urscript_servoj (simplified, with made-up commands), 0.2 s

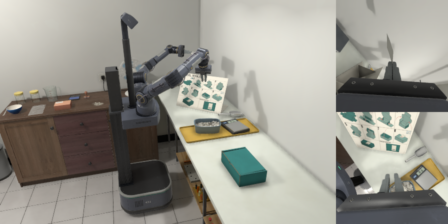R joints 46 43 90 82 -51 90 -23, 501 -204 337, 17 29 -94, 86 -50 0, 12. L joints 70 70 114 52 -36 68 29, 601 493 389, 76 -64 -9, 7 -6 100, 0. Torso joints 583. Base. Camera -109 -1919 935, 17 89 -43, 98 -21 -4
right: servoj([0.8060, 0.7429, 1.5749, 1.4372, -0.8927, 1.5664, -0.4058])
right: rq_move(227)
left: servoj([1.2219, 1.2192, 1.9894, 0.9004, -0.6223, 1.1944, 0.5005])
left: rq_move(255)
set_torso([0.583])
set_base([0.000, 0.000, 0.0000])

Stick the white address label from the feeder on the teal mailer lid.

right: servoj([0.8094, 0.7426, 1.5768, 1.4381, -0.8920, 1.5663, -0.4072])
left: servoj([1.2237, 1.2188, 1.9897, 0.9050, -0.6224, 1.1921, 0.5023])
set_base([-0.001, -0.005, 0.0018])
